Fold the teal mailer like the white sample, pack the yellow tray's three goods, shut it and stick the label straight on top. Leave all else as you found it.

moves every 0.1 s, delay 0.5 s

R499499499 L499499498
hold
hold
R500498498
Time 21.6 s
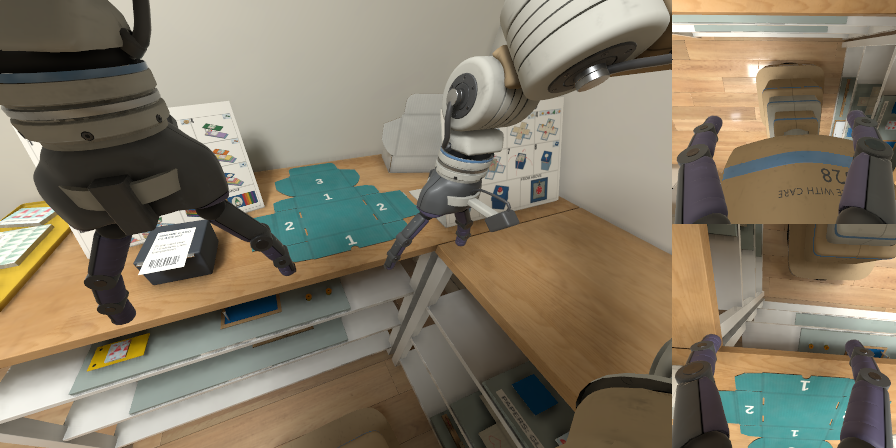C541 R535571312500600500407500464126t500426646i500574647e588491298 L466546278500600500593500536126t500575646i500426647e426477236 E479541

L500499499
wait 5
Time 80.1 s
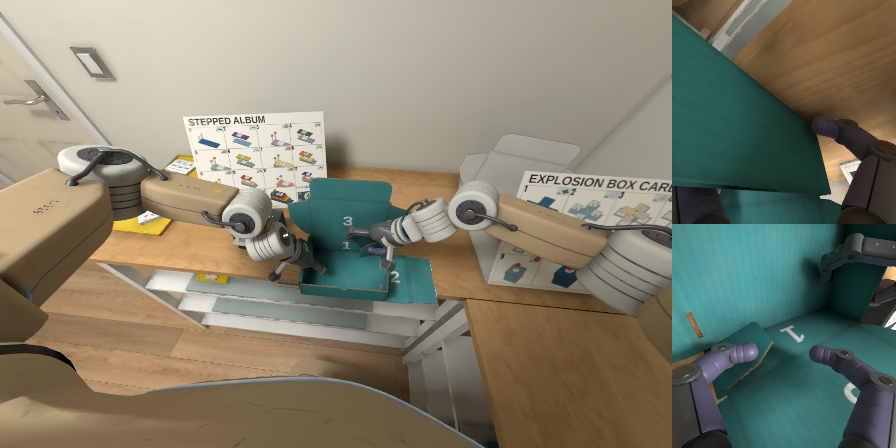C550 R511627335447580529418443508047t500468630i500531631e590560280 L479640332527589537424496565052t500535633i500466632e411553312 E512550

R550496469498499499500 Li500484507
R550503467497498499500t500499500
R548510465
R544515464498498499500
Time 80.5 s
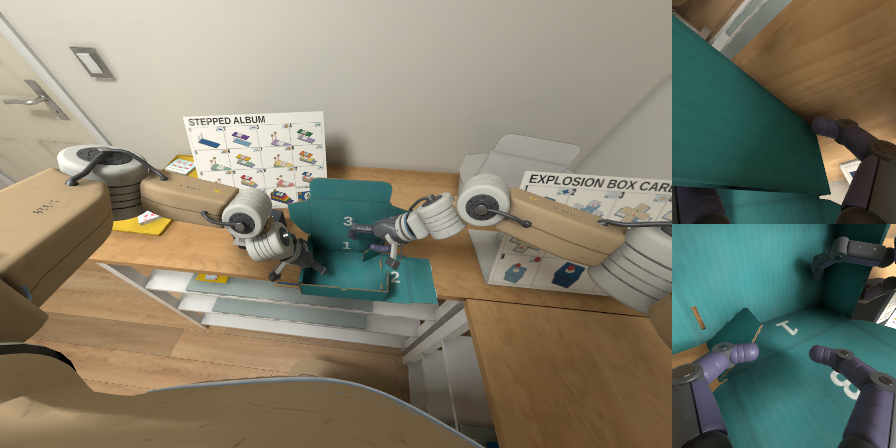C550 R514620332447580530418443508047t500468630i500531631e594558279 L479640332527589537424496565052t500535633i500466632e411553312 E512550

R539523461498498498500
R531529461497499498500
R522527467497499499500
R514521476498499499500
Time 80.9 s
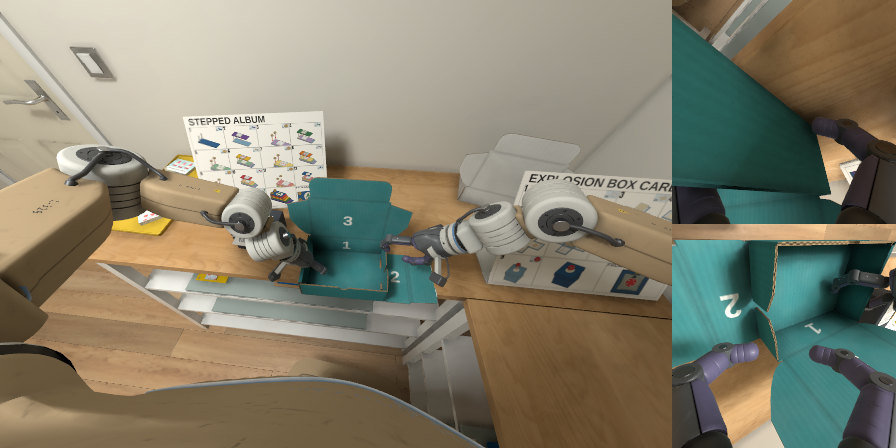C550 R534618320448581528417444508047t500468630i500532631e613554268 L479640332527589537424496565052t500535633i500466632e410553312 E512550

R507512486499499499500
hold
hold
hold
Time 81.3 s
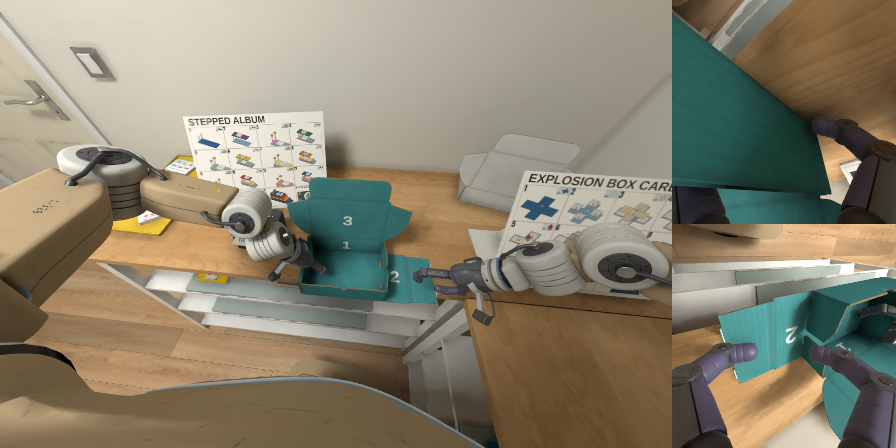C550 R551627304449583525416446508048t500467630i500532631e626557251 L479640332527589537424495565052t500535633i500466632e410553312 E512550

hold
Li500483507
R499498501
hold
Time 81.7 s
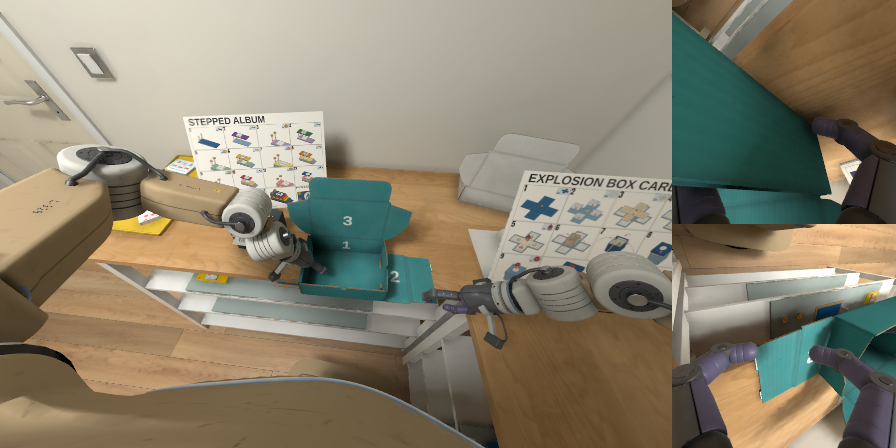C550 R555634297450583522416447508048t500467630i500532631e628559246 L479640332527589537424495565052t500535633i500466632e410553312 E512550

R499499500
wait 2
R500510500
R501520501500499500500
R498521504
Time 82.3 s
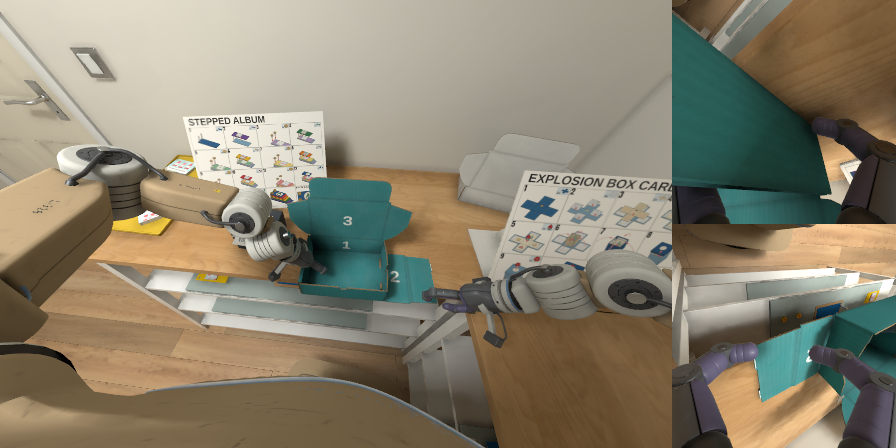C550 R555633298450583522416447508048t500467630i500532631e628559246 L479640332527589537424495565052t500535633i500466632e410553312 E512550

R494518507
R488509512
R483499517e487502520
R487486513501501499500e494494515
R493475506502501500500
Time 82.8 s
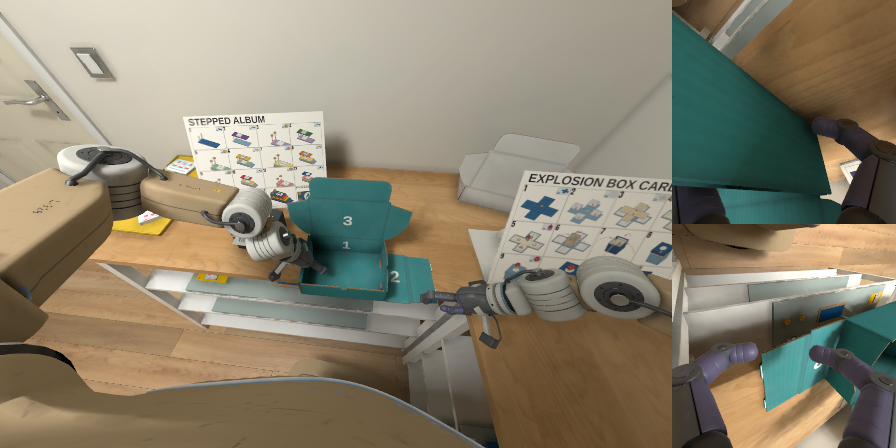C550 R555639299449583522416447508048t500467630i500532631e627561246 L479640332527589537424495565052t500535633i500466632e410553312 E512550

R495467508504502501500
R492462514506504501500t500501500 Li500482507
R486459520506504501500
R478458524506503502500
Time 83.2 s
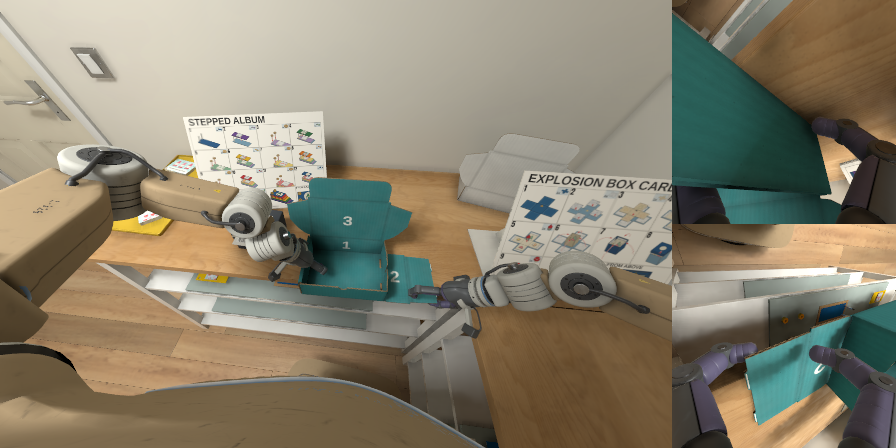C550 R550642304449583522416447507048t500467630i500532631e622564252 L479640332527589537424495565052t500535633i500466632e410553312 E512550

R470461525506504503500
R463466525506504504500
R457474523506504504500e475496528
R454482518506504503500
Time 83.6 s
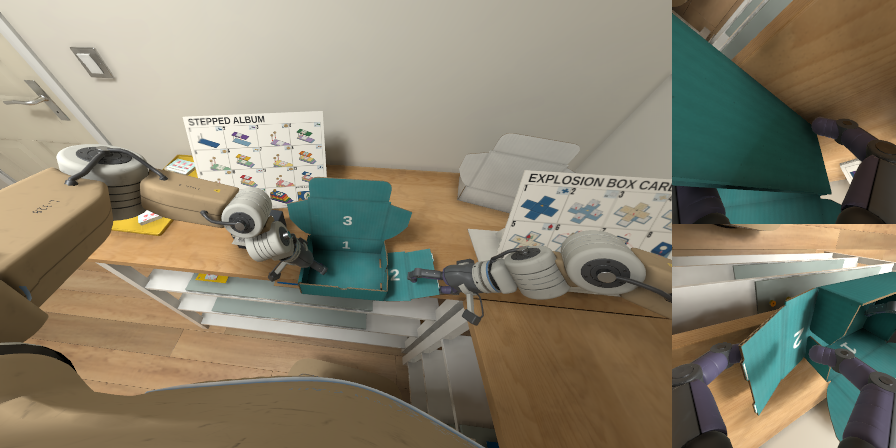C550 R547627310450581530417445508048t500467630i500532631e623559254 L479640332527589537424495565052t500535633i500466632e410553312 E512550

R454492512505503502500
R459503506504503501500t500502500
R467513502503503500500
R477515500503502500500
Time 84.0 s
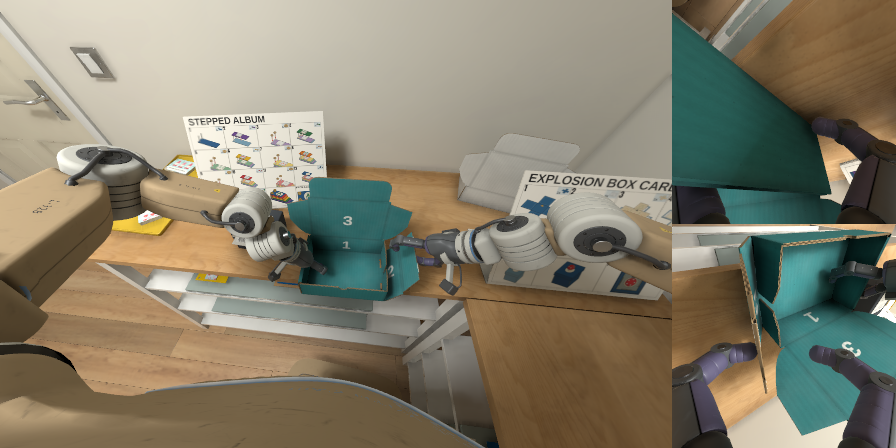C550 R533612321448576540420441507048t500467630i500532631e617556263 L479640332527589537424495565052t500535633i500466632e410553312 E512550

R497502499503501502500t500501500
R519487497502501504500
R540487495502501507500
R554496494503502509500t500499500e550502455
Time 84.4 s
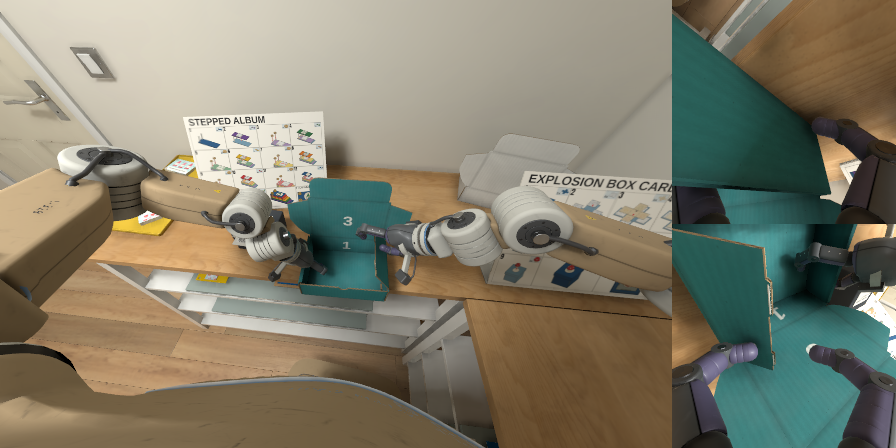C550 R515610326448572547421439507048t500467630i500532631e604558274 L479640332527589537424496565052t500535633i500466632e410553312 E512550

R566505493503502509500e551501443
R572510491503501509500t500499501e545499438
R566516489503501509500 Li500483507
R555522488503502509500t500499500
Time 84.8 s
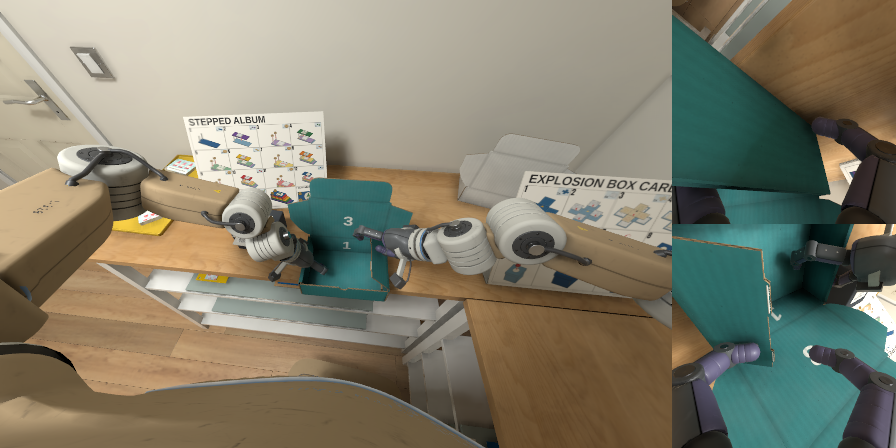C550 R517610325447568550424435507046t500469630i500532631e604561272 L479640332527589537424496565053t500535633i500466632e411553312 E512550

R538528489503502507500
R520532490502502505500
R497528492502502503500
R475519494
